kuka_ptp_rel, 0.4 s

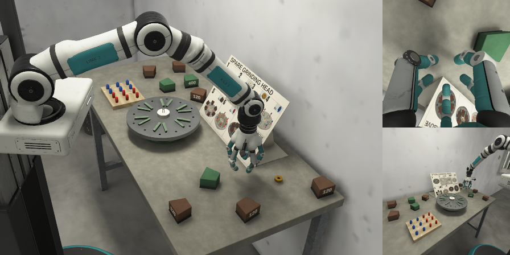R joints -14 65 70 0 45 -101, 689 161 91, -1 0 -100, -42 91 0, 58, tips 0 -37 147, 35 -12 146, 22 30 147, -22 30 146, -35 -11 147. Torso joints 822. Base. Camera 543 -1016 1082, -3 81 -58, 100 5 2

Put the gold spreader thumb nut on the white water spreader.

PTP_REL {A1 5.02, A2 8.77, A3 -15.42, A4 0.33, A5 6.77, A6 -9.13}
